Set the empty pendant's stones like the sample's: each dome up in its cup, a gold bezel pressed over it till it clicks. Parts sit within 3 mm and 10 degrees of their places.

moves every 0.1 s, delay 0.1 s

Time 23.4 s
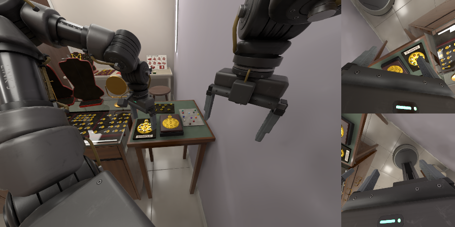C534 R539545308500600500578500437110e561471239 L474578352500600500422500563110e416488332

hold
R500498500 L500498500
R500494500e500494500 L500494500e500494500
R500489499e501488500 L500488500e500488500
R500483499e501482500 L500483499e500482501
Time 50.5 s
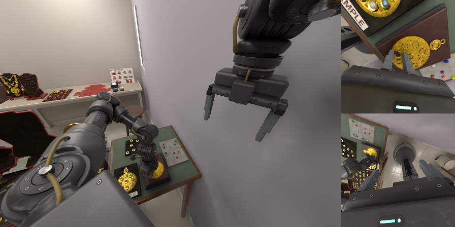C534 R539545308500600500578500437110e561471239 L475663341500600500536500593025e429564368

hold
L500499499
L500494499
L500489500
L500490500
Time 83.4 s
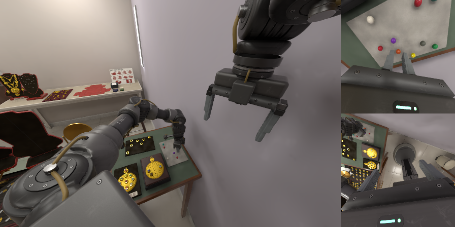C534 R539546308500600500578500437110e561471239 L517670388505600502523497597022e463571370

L501511500
L501507500
hold
hold
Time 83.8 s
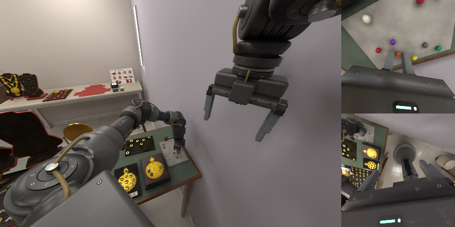C534 R539546308500600500578500437110e561471239 L518674388505600502523497597022e465573369

L500500500500500500478
hold
hold
hold
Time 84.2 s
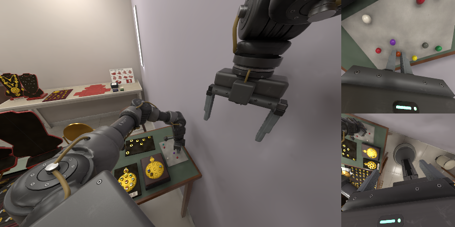C534 R539546308500600500578500437110e561471239 L518674388505600502523497597013e465573369

L500498499
L500492499
L498485498e493487502
L492481491500498500500e487484504
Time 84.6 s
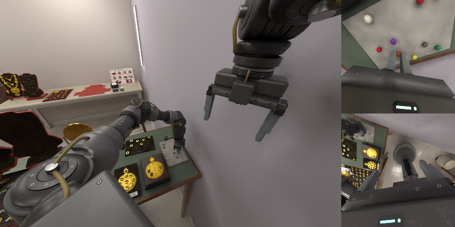C534 R539546308500600500578500437110e561471239 L518672387505600502523497597012e465573369

L485481481499495500500
L478482471499493500500
L473481465499493500500
L471484461499492500500
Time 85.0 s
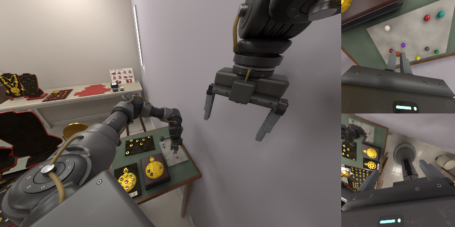C534 R539545308500600500578500437110e561471239 L511664379505600502515497599012e456567371

L471486460498492500500
L471488460498492500500
L470490460499492500500e474496496
L469493459499492501500e478497496
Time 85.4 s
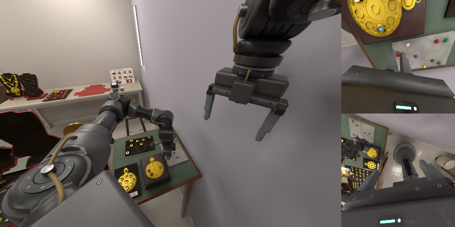C534 R539545308500600500578500437110e561471239 L499658363505600502504498600012e442565370

L470495459499492501500e479498497
L472499462498492500500
L475503466499493500500
L482506474499495500500
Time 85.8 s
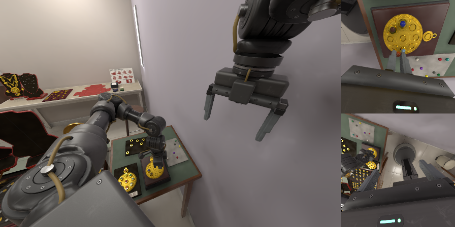C534 R539545308500600500578500437110e561471239 L486657347505600501492499600012e433564369

L489507483499497500500
L495505493
hold
hold
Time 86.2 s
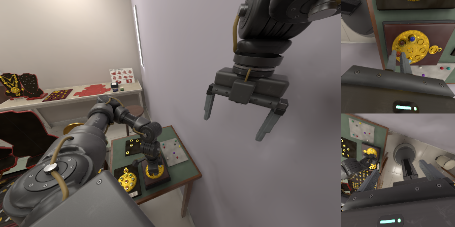C534 R539545308500600500578500437110e561471239 L482659341505600500489500599012e430567367

hold
L501505499
L501510500
L500511500
L500508500
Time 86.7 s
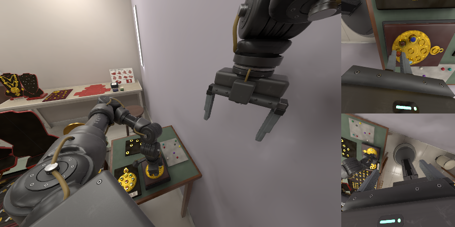C534 R539545308500600500578500437110e561471239 L482661341505600500489500599012e430569367

L500505500
L500503500500499500510
L500501499500499500506
hold
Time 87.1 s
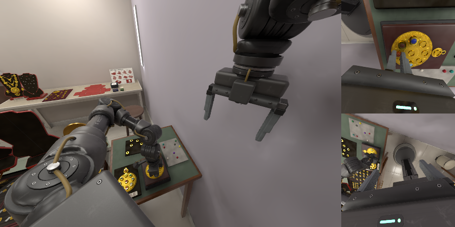C534 R539545308500600500578500437110e561471239 L482664341505600500488500599012e430570367

L500500500
hold
hold
hold
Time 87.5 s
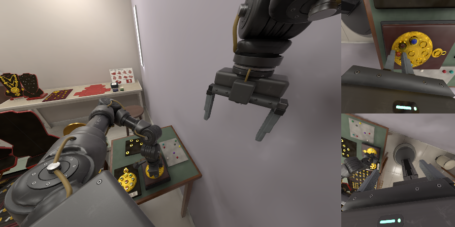C534 R539545308500600500578500437110e561471239 L482664341505600500488500599018e430570367

L500493499
L498487501500500501511
L489485508
L478487516
